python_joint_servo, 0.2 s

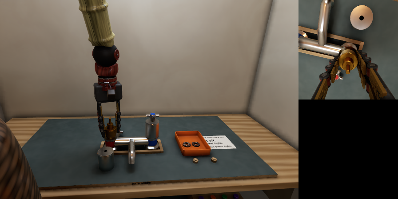R joints 7 34 42 82 0 22 -37, 586 -63 101, 1 0 -100, -50 87 -1, 41. Torso joints 416. Base. Camera -4 -287 448, 93 12 -34, 14 -99 3
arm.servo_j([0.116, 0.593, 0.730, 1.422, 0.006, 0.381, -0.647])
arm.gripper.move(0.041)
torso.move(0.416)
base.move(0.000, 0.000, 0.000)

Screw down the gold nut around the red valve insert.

arm.servo_j([0.118, 0.594, 0.729, 1.426, 0.013, 0.383, -0.132])
arm.gripper.move(0.033)
